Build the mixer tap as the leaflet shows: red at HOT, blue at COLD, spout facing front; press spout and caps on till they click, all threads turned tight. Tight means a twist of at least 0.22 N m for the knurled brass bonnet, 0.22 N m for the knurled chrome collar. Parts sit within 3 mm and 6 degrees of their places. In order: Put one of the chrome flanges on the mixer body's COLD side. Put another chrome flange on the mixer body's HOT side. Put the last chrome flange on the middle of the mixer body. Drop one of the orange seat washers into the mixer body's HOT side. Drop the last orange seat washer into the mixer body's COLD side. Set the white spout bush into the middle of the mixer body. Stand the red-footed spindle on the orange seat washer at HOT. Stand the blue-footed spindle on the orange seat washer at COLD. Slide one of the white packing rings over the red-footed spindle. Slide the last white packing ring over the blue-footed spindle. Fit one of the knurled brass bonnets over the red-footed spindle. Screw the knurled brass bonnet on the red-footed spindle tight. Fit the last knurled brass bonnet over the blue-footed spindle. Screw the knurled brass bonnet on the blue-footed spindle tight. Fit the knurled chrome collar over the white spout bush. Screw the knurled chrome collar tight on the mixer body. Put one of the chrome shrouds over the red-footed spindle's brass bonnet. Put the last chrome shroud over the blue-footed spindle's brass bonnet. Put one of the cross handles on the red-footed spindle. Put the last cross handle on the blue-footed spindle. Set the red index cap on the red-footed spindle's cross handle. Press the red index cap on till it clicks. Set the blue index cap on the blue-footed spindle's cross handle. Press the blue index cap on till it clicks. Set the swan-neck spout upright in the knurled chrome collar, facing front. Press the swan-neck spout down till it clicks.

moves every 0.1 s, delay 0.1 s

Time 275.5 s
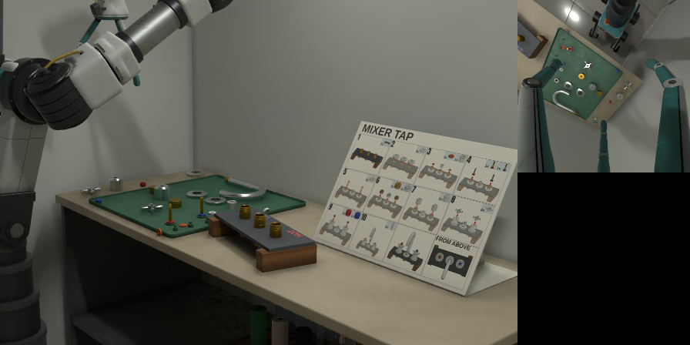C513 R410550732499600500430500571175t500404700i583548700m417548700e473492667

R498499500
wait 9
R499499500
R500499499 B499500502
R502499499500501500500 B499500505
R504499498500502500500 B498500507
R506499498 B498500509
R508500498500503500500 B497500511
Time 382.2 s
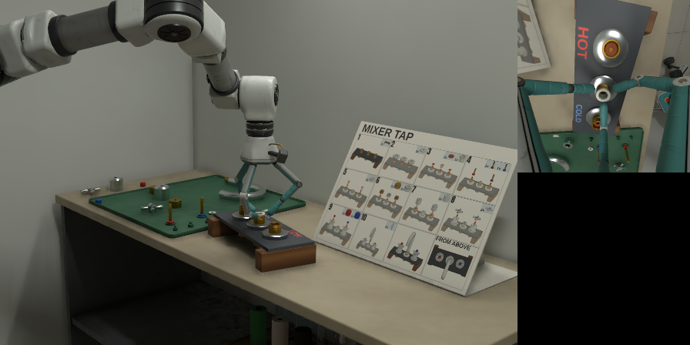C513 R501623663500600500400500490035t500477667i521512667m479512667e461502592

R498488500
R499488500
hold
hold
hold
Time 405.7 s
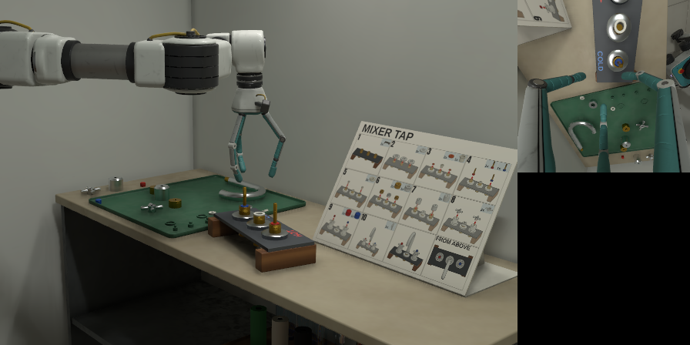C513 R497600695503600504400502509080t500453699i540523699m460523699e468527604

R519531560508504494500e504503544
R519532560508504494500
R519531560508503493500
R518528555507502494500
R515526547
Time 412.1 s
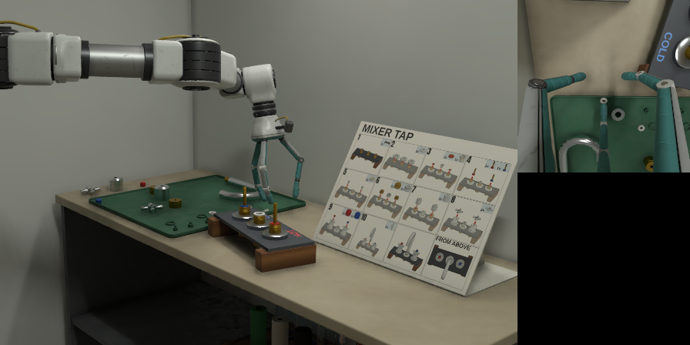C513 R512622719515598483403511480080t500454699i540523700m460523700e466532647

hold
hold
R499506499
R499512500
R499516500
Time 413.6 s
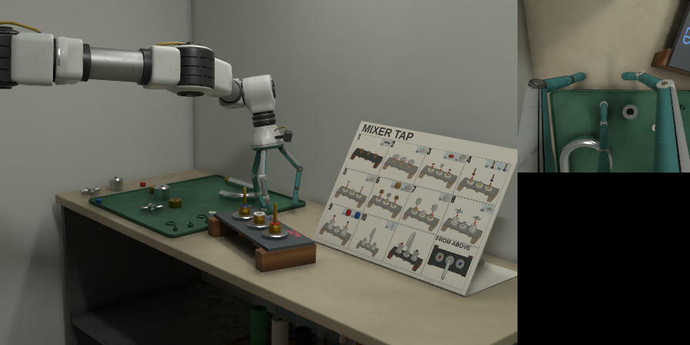C513 R512630728515597483403511480080t500454699i540523700m460523700e463536657

R498486507e496495511
R498486501
R498490499
hold
hold
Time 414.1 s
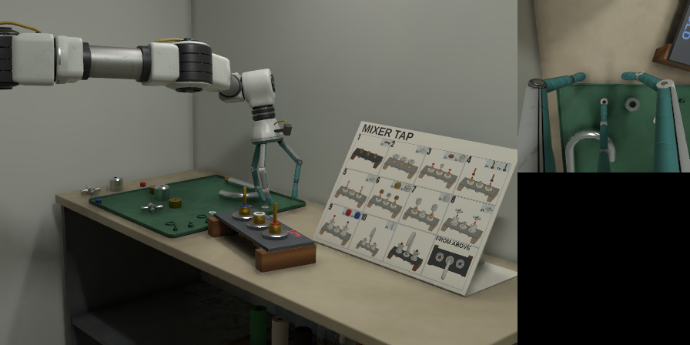C513 R512626730515597483403512480080t500454699i540523700m460523700e461535661

hold
R494500504503498503500t500503500i498498500m503499500
R489503509507496506500t500508488i493496487m507496487
R485505514510495510500t500512477i489494477m511494477
R484507514512494511500t500512471i490494471m510494471
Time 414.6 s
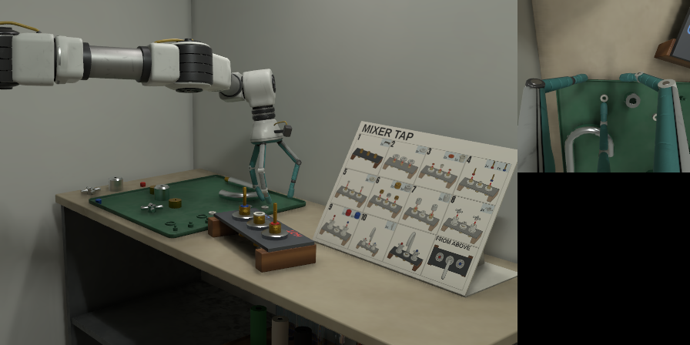C513 R510627732513598486403509479071t500458696i536521697m464521697e462535660

R485510513511495510500t500511481i491495481m509495481
R488513509508496507500t500511492i492495491m508495491
R492510506t500501499i499500499m501499499
R495505502502499502500t500512494i487492493m513492493
Rt500504500i497498500m503498500
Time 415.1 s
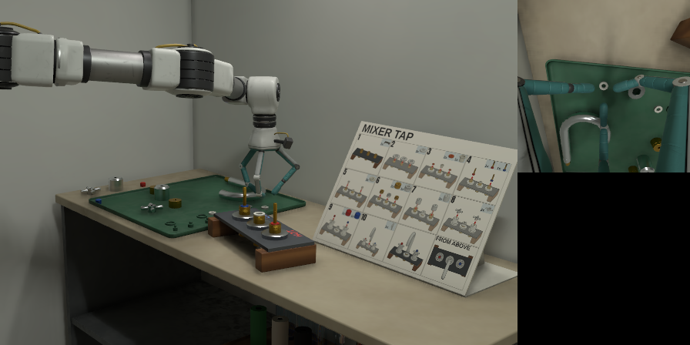C513 R505632738501600499404501473036t500476668i521512668m479512668e462537658

Rt500510496i490494495m510494495
Rt500497503i503502503m496502503
Ri503502502m497502502
R499501499500502500500
R500505498500505500500
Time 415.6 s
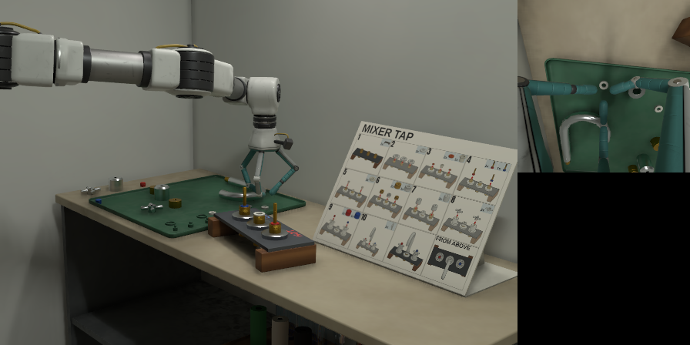C513 R504632738500600500404500473026t500480667i517510667m483509667e462538658

R500511498500507500500
R500516498500507500500
R499518498500505499500
R499517498
R498512498
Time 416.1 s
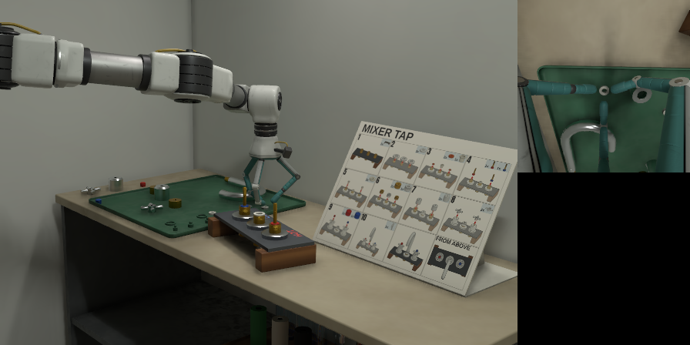C513 R505637738500600500402500480028t500480668i518510667m483510667e461540659

R499507498
hold
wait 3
Rt500502500i498499500m502499500
Rt500505500i496498500m504498500
Ri496498500
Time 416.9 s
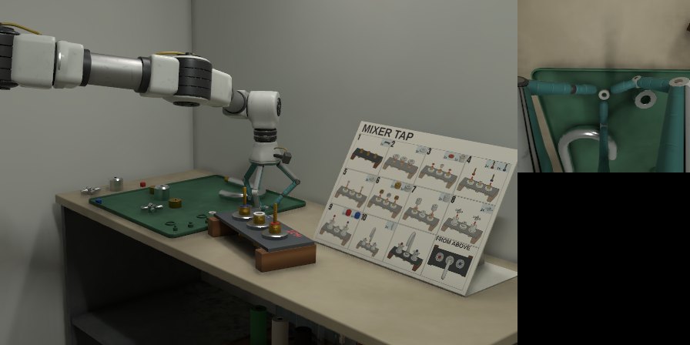C513 R505641738501600500402501481027t500480667i517510667m483510667e461542660

Rt500504500i496498500m504498500
Rt500504500i496498500m504498500
Rt500504500i496498500m504498500
Rt500500501i499499499m501499499
Rt500502498i496497497m504497497
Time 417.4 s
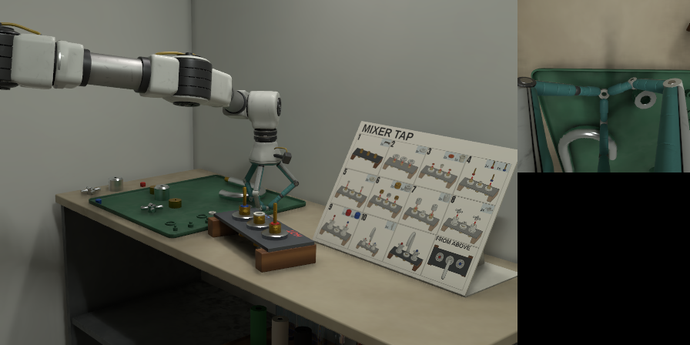C513 R505641738501600500402501481014t500487667i512507668m488507668e461542660

R498498499
R498492499t500504498i495498498m505497498
R498484498
R499475493i496498498e505488492
R499468485t500504498i495497497m505497497e509484482
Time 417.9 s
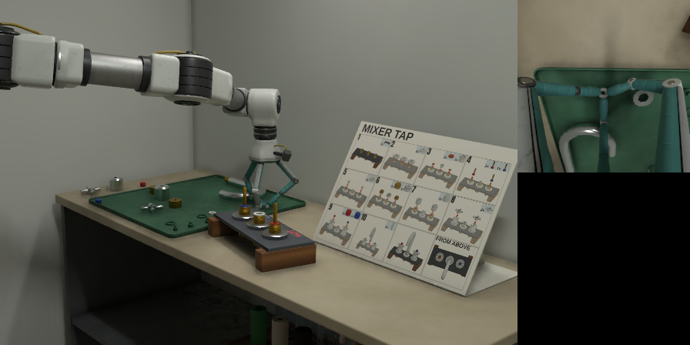C513 R505638738501600500402501481012t500488666i511507667m489506667e461541659

R500467468500501500500e514482462
R500467451500502501500t500505497i494496497m507496497e517483445
R501470439500504501500t500506496i493495496m507496496e516485434
R501470434500505501500e513487433
R500470433500506501500t500507496i491494495m508495495e508488432
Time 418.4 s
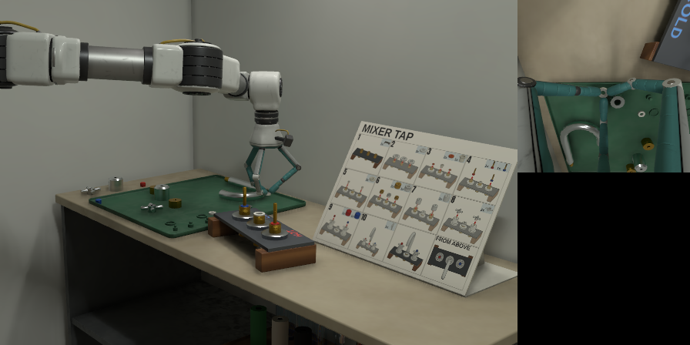C513 R506626721501600500401501484012t500488666i511506666m489506667e467534641

R500471433500507500500e504490434
R500472432499508501500
R501474432499508501500
R501477431499508501500
R501481431500507500500
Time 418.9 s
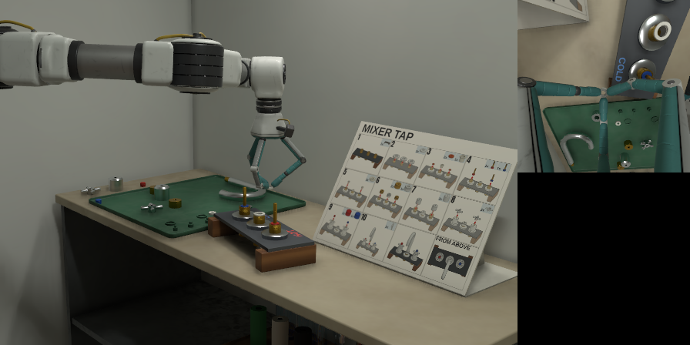C513 R507615693500600500400500494012t500488666i511506666m489506667e469529612

R501482430500507500500
R501483430500507500500
R501483429499507501500e481499445
R501484431499506501500e479502449
R500486439
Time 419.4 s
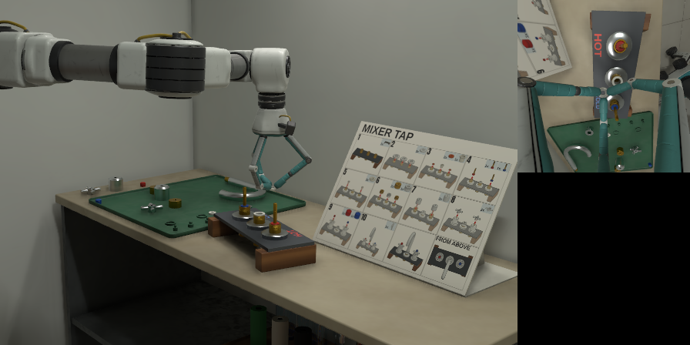C513 R508608664501600500400501505012t500488666i511506666m489506667e462527586

R500488450
R499492469
R499495484
R499498495
hold
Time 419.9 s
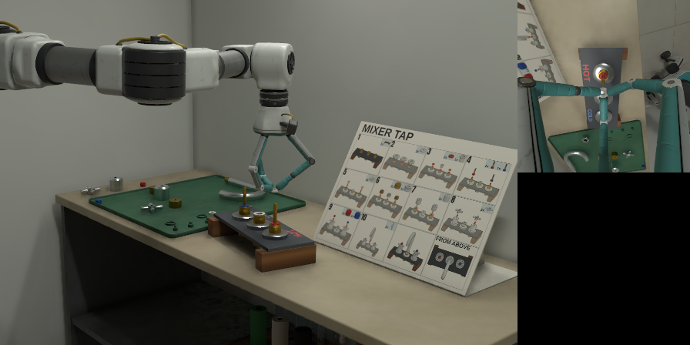C513 R508604648500600500400500507012t500488666i511506666m489506667e455528572

R499499500
hold
hold
hold
R499499501
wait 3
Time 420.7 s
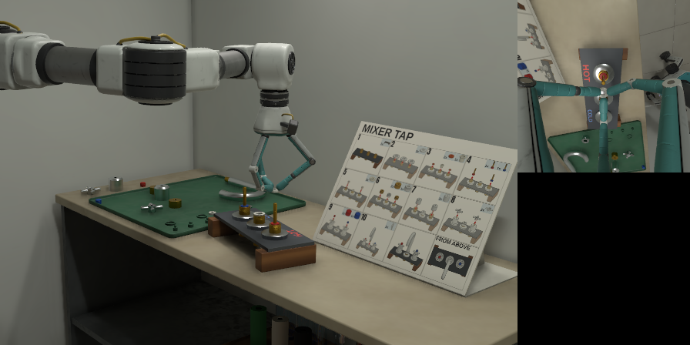C513 R508604648500600500400500507012t500488666i511506666m489506667e455528572

hold
R499506496
R499512494
R499515494
R499511496
R499509499
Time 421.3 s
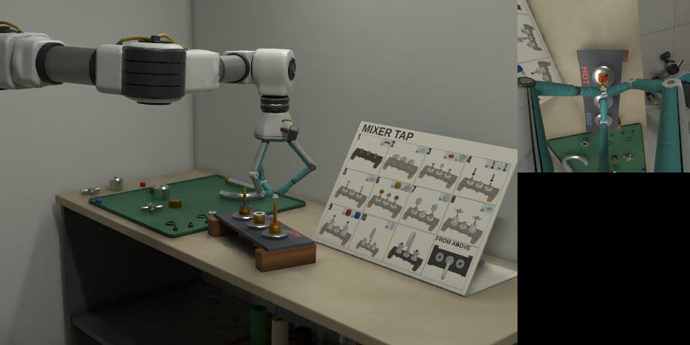C513 R508607647500600500400500507012t500488666i511506666m489506667e455528572

R499509499
R498515500
R498522499
R498530499t500505499i492493496m510494494
R498533499
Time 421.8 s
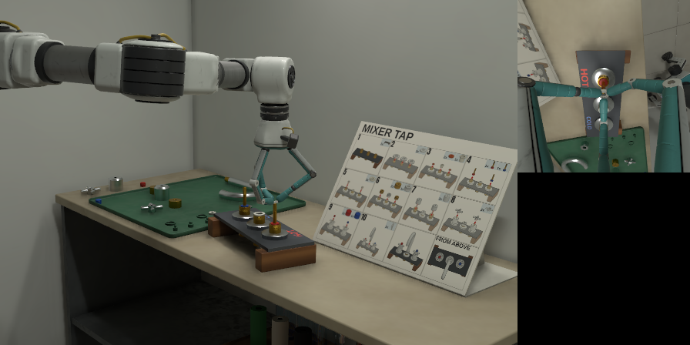C513 R509612647501600500400501507011t500490663i511506666m488507667e455527572

R497531498i492496498m508496498
Rt500507498i490498496
R497505500
hold
hold
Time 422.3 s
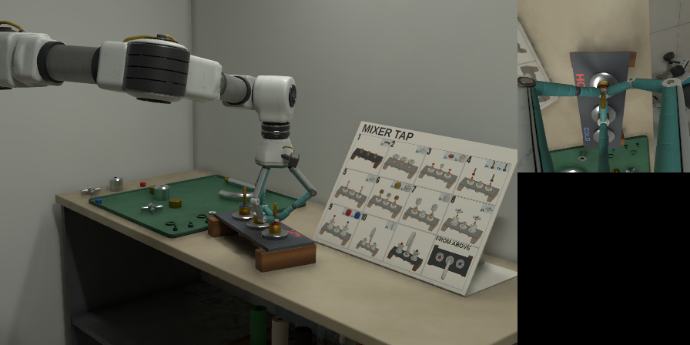C513 R509621647500600500400500507011t500488666i511505667m489506666e456527573

Rt500503498i495498498m504498498
Rt500501500i499500500m501500500
Rt500499500i501500500m499501500
Rt500498500i501501500m498501500
Rt500498500i502501500m497502500
